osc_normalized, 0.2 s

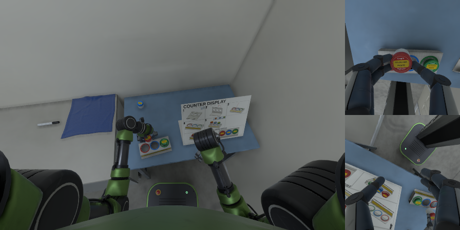R 308 -168 189, -13 2 -99, -69 71 11, 78, tips 0 -48 146, 12 47 147, -12 47 147. L 420 151 94, 1 0 -100, 23 -97 1, 38, tips 0 26 145, 12 -29 147, -12 -28 146. Base. Camera 99 1 910, 51 0 -86, 0 -100 0

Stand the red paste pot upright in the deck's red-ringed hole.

[-0.002, 0.002, 0.001, 0.000, 0.000, 0.000, -0.23, 0.000, 0.000, 0.000, 0.000, 0.000, 0.000, 0.000, 0.000, 0.000, -0.126, 0.079, -0.024, -0.008, -0.002, -0.084, 0.64, 0.000, 0.000, 0.000, 0.000, 0.000, 0.000, 0.000, 0.000, 0.000, 0.000, 0.000, 0.000]
